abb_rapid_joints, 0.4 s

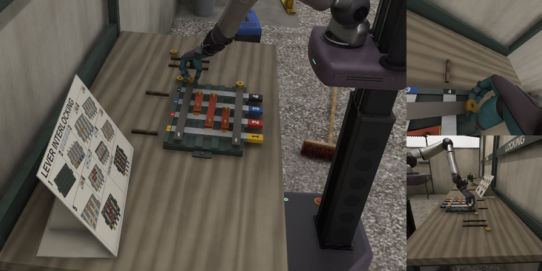R joints -22 66 -38 109 -25 -20 74, 536 -122 60, 1 1 -100, 82 -58 0, 21, tips 13 28 124, 24 64 125, 6 64 124, -10 42 56, -22 41 51. Torso joints 843. Base. Camera 513 1409 951, -2 -80 -60, -100 -2 5
MoveAbsJ [-21.9,66.0,-38.4,109.4,-24.8,-20.0,74.0], vmax, fine, tool0;
g_MoveTo 20.5;
Set_thumb [12.8,28.3,124.1];
Set_index [24.1,64.1,124.6];
Set_middle [5.7,63.6,124.4];
Set_ring [-10.4,42.5,55.7];
Set_little [-21.6,41.4,51.1];
Set_torso [842.8];
Set_base [0.0,0.0,0.0];

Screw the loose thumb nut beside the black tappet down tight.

MoveAbsJ [-28.2,69.6,-39.5,94.9,-0.5,25.9,98.3], vmax, fine, tool0;
g_MoveTo 3.1;
Set_thumb [18.0,51.5,116.9];
Set_index [22.2,55.1,121.8];
Set_middle [5.8,56.9,121.9];
Set_ring [-9.9,42.1,55.9];
Set_little [-20.8,40.5,51.8];
Set_base [-0.1,-0.1,0.0];
